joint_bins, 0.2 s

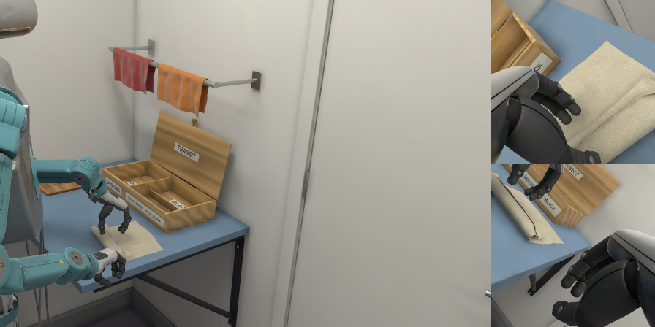R joints -22 43 -31 112 -30 -10 53, 296 -173 837, 35 22 -91, 77 49 41, 17, tips 15 31 124, 21 63 125, 4 63 125. L joints 11 10 -46 104 -11 -85 53, 367 63 853, -13 -1 -99, -99 -11 13, 48, tips 15 -15 124, 21 -78 126, 4 -77 125. Torso joints 425. Base. Camera -52 -1382 1675, 49 80 -36, 87 -49 9

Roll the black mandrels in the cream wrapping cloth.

128 128 128 128 128 128 128 47 128 128 128 128 128 128 128 128 128 134 125 133 118 141 124 121 105 128 128 128 128 129 128 128 128 128 128 128 128 128
